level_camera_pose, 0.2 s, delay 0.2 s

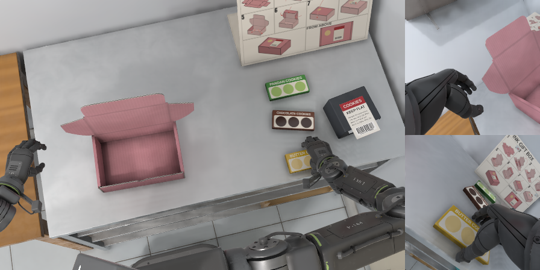R 316 1384 348, 0 100 0, -22 0 98, 75, tips 12 -4 104, 17 83 105, 4 83 105, -11 83 102, -24 83 88. L -411 1188 303, 22 89 41, -2 42 -91, 32, tips 12 -17 105, 18 -61 105, 3 -62 105, -10 -62 102, -23 -64 92. Base. Camera 1402, 0 96 29, 100 0 0
R579846337500600500478500598075t500500500i500500500m500500500r500500500l500500500 L397797326522589541498542409032t500500500i500500500m500500500r500500500l500500500 B500500500

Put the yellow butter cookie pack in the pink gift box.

R579846337500600500478500598062t500507500i500494500m500494500r500496500l501496502
